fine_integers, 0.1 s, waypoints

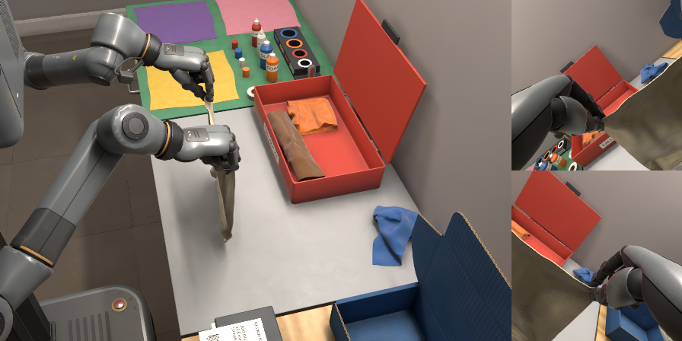R 449 -156 253, 33 0 -94, 94 1 33, 0, tips 16 47 123, 25 58 125, 6 45 63, -14 42 57. L 457 63 254, 33 -5 -94, -93 14 -34, 0, tips 15 -45 124, 24 -55 126, 6 -45 64, -14 -43 56. Base. Camera 300 -844 971, 20 67 -72, 96 -28 1
44919,-15622,25333,20254,20558,3432,0,1622,4660,12274,2451,5831,12473,560,4513,6318,-1352,4241,5659,45662,6322,25385,-18886,21958,-3826,0,1527,-4541,12384,2415,-5473,12554,560,-4498,6384,-1354,-4260,5616,0,0,0

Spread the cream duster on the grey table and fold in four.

45181,-15650,25817,20346,20616,3293,34,1821,5462,11985,2379,5029,12190,560,4483,6377,-1330,4168,5754,45970,6360,25884,-18961,22027,-3655,0,1821,-5764,11970,2317,-4117,12019,560,-4484,6350,-1344,-4264,5608,8,1,4
